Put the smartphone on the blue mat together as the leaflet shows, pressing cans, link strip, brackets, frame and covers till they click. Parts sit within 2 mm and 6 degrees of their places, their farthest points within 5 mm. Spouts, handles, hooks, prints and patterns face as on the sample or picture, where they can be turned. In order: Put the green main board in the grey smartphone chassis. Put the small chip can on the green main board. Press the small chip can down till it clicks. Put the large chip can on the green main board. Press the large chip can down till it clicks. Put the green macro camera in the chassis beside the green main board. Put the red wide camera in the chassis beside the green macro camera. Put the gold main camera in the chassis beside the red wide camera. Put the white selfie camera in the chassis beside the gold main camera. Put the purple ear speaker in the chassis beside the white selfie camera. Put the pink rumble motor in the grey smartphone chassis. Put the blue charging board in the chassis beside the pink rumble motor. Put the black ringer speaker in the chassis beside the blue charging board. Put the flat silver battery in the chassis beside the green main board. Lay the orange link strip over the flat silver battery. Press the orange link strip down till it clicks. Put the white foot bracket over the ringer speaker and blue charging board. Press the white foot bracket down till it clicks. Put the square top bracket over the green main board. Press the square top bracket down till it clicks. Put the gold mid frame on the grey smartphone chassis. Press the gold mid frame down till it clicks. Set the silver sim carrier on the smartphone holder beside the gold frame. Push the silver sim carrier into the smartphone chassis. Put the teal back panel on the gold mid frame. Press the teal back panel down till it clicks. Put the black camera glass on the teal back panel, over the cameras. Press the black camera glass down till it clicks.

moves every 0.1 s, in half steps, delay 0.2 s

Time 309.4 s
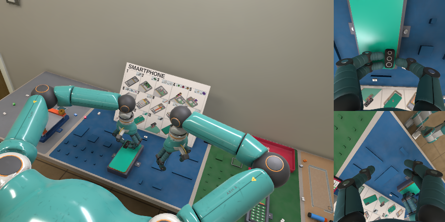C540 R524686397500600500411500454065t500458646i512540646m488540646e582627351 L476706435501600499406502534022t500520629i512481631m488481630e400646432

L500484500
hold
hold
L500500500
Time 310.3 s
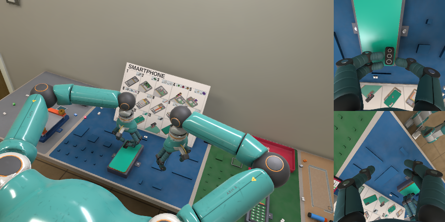C540 R524686397500600500411500454065t500458646i512540646m488540646e582627351 L475704435498600500406499534022t500520629i512481631m488481630e401644431

L483510506509502517500
L489516503505502512500
L495516501
L499518502
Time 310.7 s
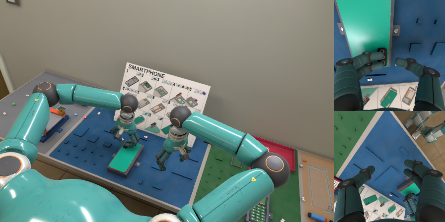C540 R524686397500600500411500454065t500458646i512540646m488540646e582627351 L472706436489599504407488535021t500520629i512481630m488482630e404643431

L497522501m500499501
L497526501
L495530501i500497503m500497503
Li500496505m500496505
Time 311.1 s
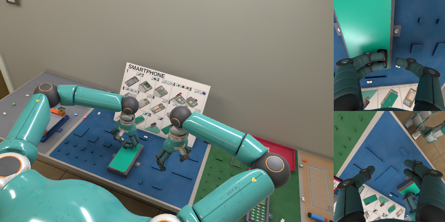C540 R524686397500600500411500454065t500458646i512540646m488540646e582627350 L473707436490599504407489535019t500520629i512484627m488484627e404644431

Li500495506m500494506
Li500494507m500494507
Li500493507m500493507
Li500492508m500492508
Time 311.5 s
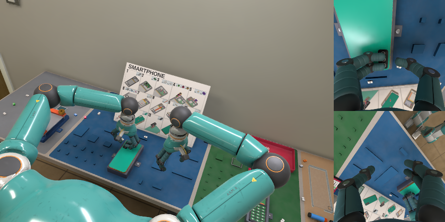C540 R524686397500600500411500454065t500458646i512540646m488540646e582627351 L473707436491599504407490535019t500520629i512484627m488484627e404644432

L494516503i500492508m500491508
L494504503i500491508m500491508
L495488501i500491507m500491507
L497474501
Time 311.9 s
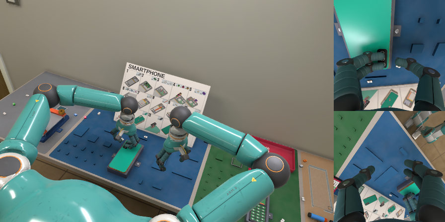C540 R524686397500600500411500454065t500458646i512540646m488540646e582627351 L472706436490599504407489535021t500520629i512482631m488482631e403643431

L502468501i500496502
L500472500i500504497m500503497
L500484500i500506495m500506495
hold
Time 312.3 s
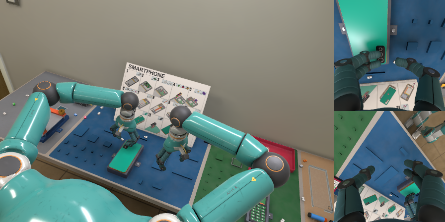C540 R524686397500600500411500454065t500458646i512540646m488540646e582627351 L472700436489599504407488535028t500520629i512476635m488475635e403641431

hold
hold
R499490497 L486492501500498500500t500510500i500491499m500491499
R500478496 L468482503500494500500t500512501i500489500m500489500
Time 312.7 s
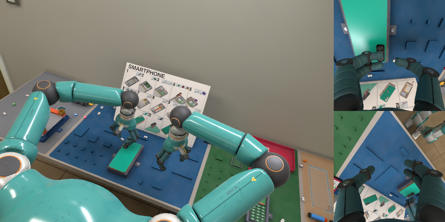C540 R524686397500600500411500454065t500458646i512540646m488540646e582627351 L472700436489599504407488535023t500520629i512480631m488480631e404640431

R499472495500498500500 L445466508500490500500t500510500e447474492
R499474495 L425454510500486500500m500495500
R500484496 L416446510500486500500
L413446510500486500500
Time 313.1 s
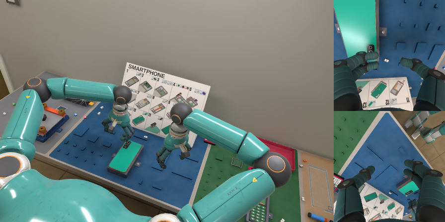C540 R524681396500600500412500453065t500458646i512540646m488540646e582625350 L461693438489599504405488528044t500531630i512470631m488470631e392636429

L413448510499484502500
L419450509499486502500
L439462506500490500500
L462476506500492500500e471486483
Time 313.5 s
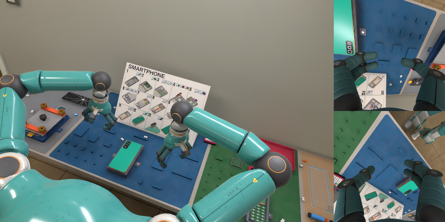C540 R524680396500600500412500453065t500458646i512540646m488540646e582625349 L440680440489599502402489517045t500532629i512470631m488469631e375631423

L482488503e489488491
hold
hold
hold
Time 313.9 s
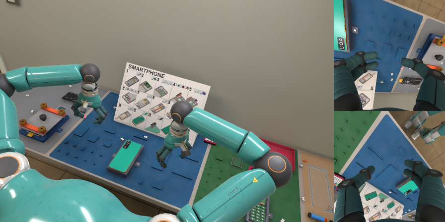C540 R524680396500600500412500453065t500458646i512540646m488540646e582624349 L437678440489599502402489515045t500532629i512470631m488469631e371629421

hold
hold
hold
hold
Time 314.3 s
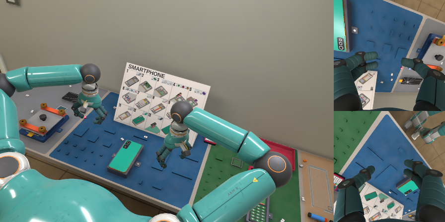C540 R524680396500600500412500453065t500458646i512540646m488540646e582624349 L437678440489599502402488515045t500532629i512470631m488469631e371629421

hold
hold
hold
hold
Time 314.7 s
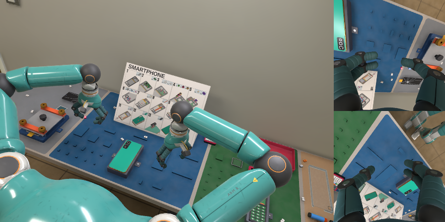C540 R524680396500600500412500453065t500458646i512540646m488540646e582624349 L437678440488599502402488515045t500532629i512470631m488469631e371629421

done
